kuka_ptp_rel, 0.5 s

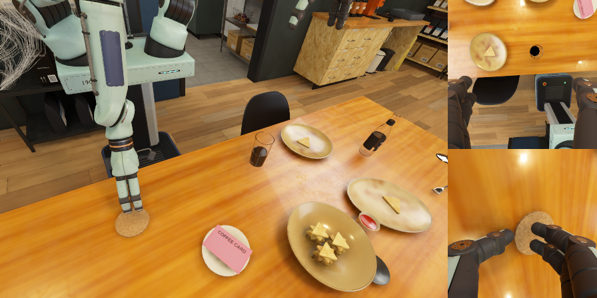R joints -32 66 -34 114 6 -15 30, 625 -165 785, 43 -9 -90, 88 -19 44, 26, tips 0 -25 176, 15 23 179, -15 23 178. L joints -3 25 -12 63 -50 109 46, 611 405 1268, 0 0 -100, 0 -100 0, 152, tips 0 92 177, 15 -91 178, -15 -91 178. Torso joints 574. Camera 1023 -175 1383, -56 45 -69, 52 84 13

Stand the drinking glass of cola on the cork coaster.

R: PTP_REL {A1 3.50, A2 -9.32, A3 3.97, A4 -5.28, A5 -10.02, A6 26.40, A7 -9.44}
R: GRIP(60.0)
R: SET_thumb({thumb_x 0.0, thumb_y -17.6, thumb_z -0.3})
R: SET_index({index_x 0.0, index_y 17.9, index_z -0.8})
R: SET_middle({middle_x 0.0, middle_y 17.3, middle_z -0.2})
L: PTP_REL {A1 0.06, A2 0.03, A3 -0.01, A4 -0.06, A5 0.02, A6 0.02, A7 -0.08}
